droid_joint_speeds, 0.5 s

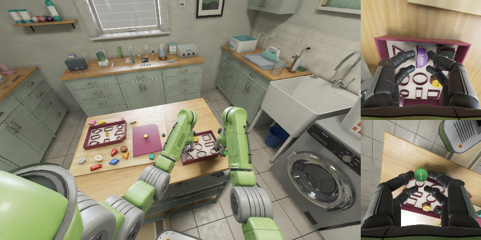R joints -13 9 55 51 116 151 -13, 557 -118 103, 0 0 -100, -79 61 0, 25, tips 18 -20 146, 18 21 146, -18 14 145, -18 -14 145. L joints -11 14 34 62 126 142 -12, 563 84 47, 0 1 -100, 85 53 1, 23, tips 19 20 146, 18 -19 146, -18 -20 146, -18 20 146. Torso joints 768. Base. Head 15 45. Camera 114 -14 740, 68 20 -71, 26 -97 -2

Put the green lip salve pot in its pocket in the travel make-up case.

[-0.12, 0.45, -0.40, -0.17, 0.21, -0.25, 0.07, 0.92, 0.000, 0.000, 0.000, 0.000, 0.000, 0.000, 0.000, 0.000, 0.000, 0.000, 0.000, 0.000, 0.22, -0.29, 0.44, 0.01, -0.32, 0.39, -0.31, 0.80, 0.000, 0.003, 0.000, 0.000, -0.002, 0.000, 0.000, 0.000, 0.000, 0.000, 0.002, 0.000, 0.000, 0.000, 0.000, 0.000, 0.00, 0.00]
